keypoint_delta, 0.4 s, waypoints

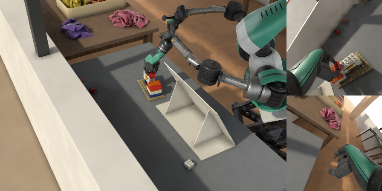R 178 1054 1901, 1 100 0, -32 0 95, 24, tips 15 20 125, 16 74 125, 6 43 74, -10 40 66, -21 39 60. L 50 1078 1527, 4 99 -11, 95 0 31, 14, tips 17 -27 124, 16 -68 125, 7 -45 62, -10 -43 56, -22 -42 51. Base. Camera 1189, 0 63 78, 100 0 0

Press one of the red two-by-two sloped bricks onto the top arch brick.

R500500500500500500500500500t500500500i500499500m500500500r500500499l500500500 L498503501487499496514499505t502478493i502521493m500500500r500501500l501500500 B500500500
